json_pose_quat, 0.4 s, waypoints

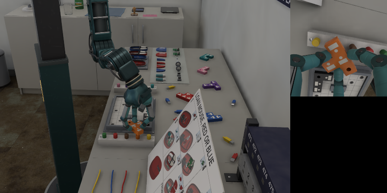R 114 -367 74, -7 2 -100, -75 66 6, 31, tips 0 -23 152, 22 13 153, -19 11 151. Base. Camera -187 -1251 687, 31 82 -47, 94 -35 0
{"arm": {"position": [0.114, -0.367, 0.074], "rotation": [0.029, 0.411, -0.911, -0.022], "gripper": 0.031, "thumb": [0.000, -0.023, 0.152], "index": [0.022, 0.013, 0.153], "middle": [-0.019, 0.011, 0.151]}, "base": [0.000, 0.000, 0.000]}

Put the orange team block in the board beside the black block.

{"arm": {"position": [0.166, -0.266, 0.074], "rotation": [0.018, 0.641, -0.767, -0.007], "gripper": 0.016, "thumb": [0.000, -0.017, 0.150], "index": [0.010, 0.006, 0.148], "middle": [-0.011, 0.007, 0.148]}, "base": [0.000, 0.000, -0.001]}
